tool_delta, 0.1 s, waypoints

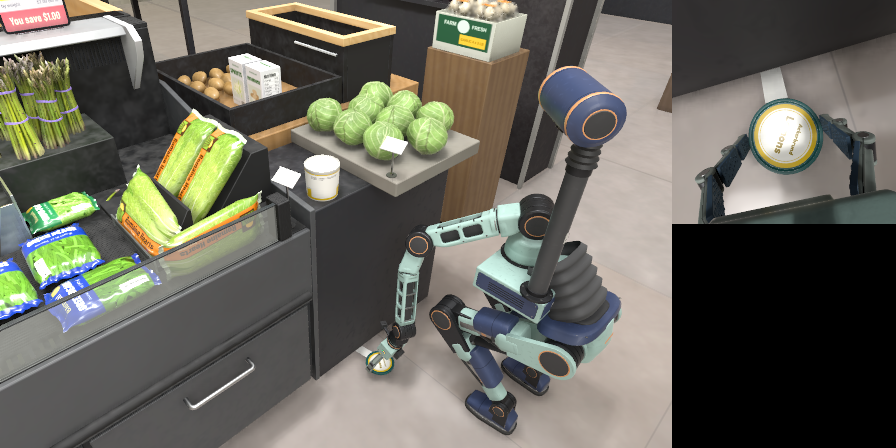R 182 1553 1211, -24 94 25, 74 1 68, 115. Camera 1584, 0 58 81, 100 0 0

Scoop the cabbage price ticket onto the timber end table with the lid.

R506500496500505500490
